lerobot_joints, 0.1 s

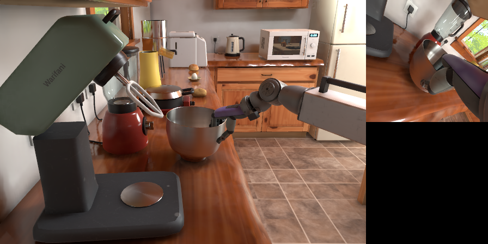R joints -40 95 152 23 -48 -30, 599 549 102, 12 22 -97, 46 85 25, 0, tips 17 40 122, 20 57 121, 4 53 122, -12 51 118, -27 58 108. Torso joints 638. Camera -234 637 477, 93 2 -36, 2 -100 -1
{"j1.pos": -39.6, "j2.pos": 94.7, "j3.pos": 151.7, "j4.pos": 23.3, "j5.pos": -47.6, "j6.pos": -30.3, "grip.pos": 0, "thumb_x.pos": 17.0, "thumb_y.pos": 40.2, "thumb_z.pos": 121.9, "index_x.pos": 20.1, "index_y.pos": 56.7, "index_z.pos": 121.5, "middle_x.pos": 4.4, "middle_y.pos": 52.6, "middle_z.pos": 122.5, "ring_x.pos": -12.4, "ring_y.pos": 50.9, "ring_z.pos": 117.9, "little_x.pos": -27.0, "little_y.pos": 57.9, "little_z.pos": 107.6, "t1.pos": 638.1}

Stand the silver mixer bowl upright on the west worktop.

{"j1.pos": -39.6, "j2.pos": 94.9, "j3.pos": 151.4, "j4.pos": 23.4, "j5.pos": -47.2, "j6.pos": -30.5, "grip.pos": 0, "thumb_x.pos": 16.8, "thumb_y.pos": 40.2, "thumb_z.pos": 121.6, "index_x.pos": 20.1, "index_y.pos": 57.6, "index_z.pos": 121.5, "middle_x.pos": 4.5, "middle_y.pos": 53.5, "middle_z.pos": 122.2, "ring_x.pos": -12.4, "ring_y.pos": 52.0, "ring_z.pos": 117.9, "little_x.pos": -27.1, "little_y.pos": 59.1, "little_z.pos": 107.6, "t1.pos": 638.1}
